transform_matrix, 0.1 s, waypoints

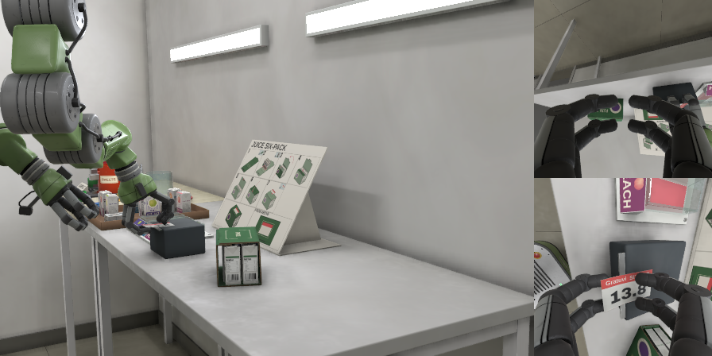R 478 51 69, 37 -13 -92, 87 -30 39, 31, tips 18 -24 130, 18 23 130, -18 23 130, -18 -23 130. L 273 11 124, 53 -44 -72, 64 77 0, 12, tips 18 14 131, 18 -14 130, -18 -15 130, -18 15 130. Base. Camera -457 -1174 387, 74 66 -13, 67 -75 -2
right matrix: 0.328 0.868 0.371 0.478 0.945 -0.302 -0.129 0.051 0.000 0.393 -0.919 0.069; gripper: 0.031; thumb: 0.018 -0.024 0.130; index: 0.018 0.023 0.130; middle: -0.018 0.023 0.130; ring: -0.018 -0.023 0.130
left matrix: -0.555 0.638 0.534 0.273 0.457 0.770 -0.445 0.011 -0.695 -0.003 -0.719 0.124; gripper: 0.012; thumb: 0.018 0.014 0.131; index: 0.018 -0.014 0.130; middle: -0.018 -0.015 0.130; ring: -0.018 0.015 0.130
base: 0.000 0.000 0.000

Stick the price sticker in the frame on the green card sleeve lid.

right matrix: 0.336 0.866 0.370 0.477 0.942 -0.309 -0.132 0.052 0.000 0.393 -0.920 0.070; gripper: 0.026; thumb: 0.018 -0.022 0.131; index: 0.018 0.020 0.130; middle: -0.018 0.021 0.130; ring: -0.018 -0.021 0.130
left matrix: -0.557 0.638 0.532 0.273 0.460 0.770 -0.441 0.011 -0.691 -0.001 -0.723 0.124; gripper: 0.013; thumb: 0.018 0.015 0.130; index: 0.018 -0.015 0.130; middle: -0.018 -0.014 0.130; ring: -0.018 0.014 0.131
base: 0.000 -0.001 0.000
